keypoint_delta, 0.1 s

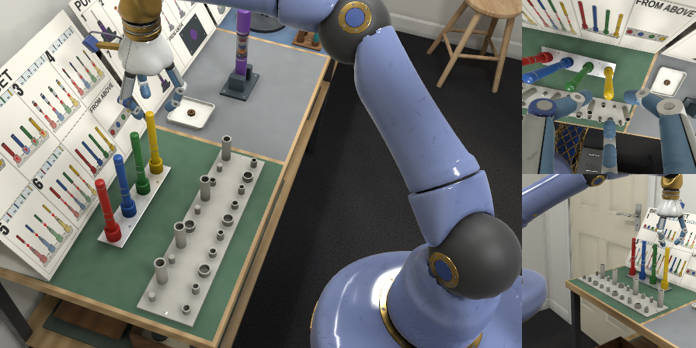R -156 604 688, 0 100 0, 57 0 82, 48, tips 0 -33 146, 28 15 146, -26 16 146. Base. Camera 801, 6 75 66, 100 -7 0

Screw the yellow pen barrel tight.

R524461492494500490508500509t500496500i505503500m494502500 B500500500
